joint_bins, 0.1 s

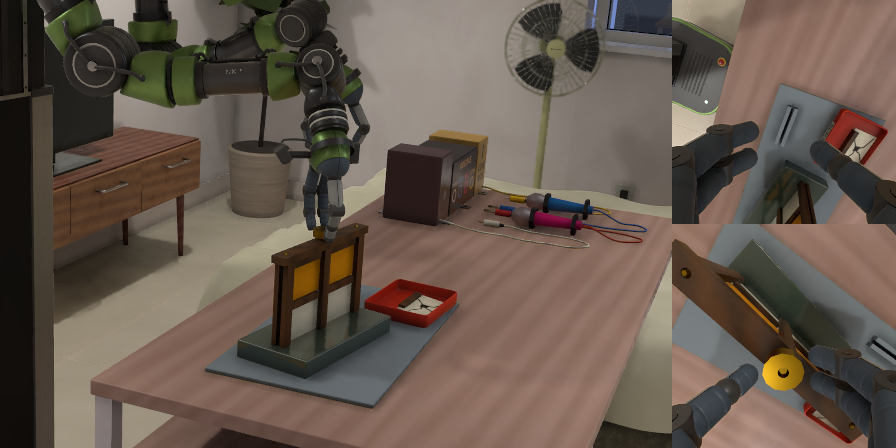R joints -24 29 68 -35 -82 -114, 642 -39 207, -3 2 -100, -74 68 4, 40, tips 0 -29 146, 12 27 147, -12 28 147. L joints -1 -1 119 -15 -80 -159, 500 241 259, 0 0 -100, 93 38 0, 40, tips 0 29 146, 12 -28 147, -12 -28 146. Torso joints 843. Base. Camera 1440 -1504 700, -45 85 -28, 87 48 6

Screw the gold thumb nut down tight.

130 125 132 141 138 101 76 128 130 128 128 127 128 128 126 128 128 128 128 128 128 128 79 128 128 128 128 128 128 128 128 128 128 128 128 128
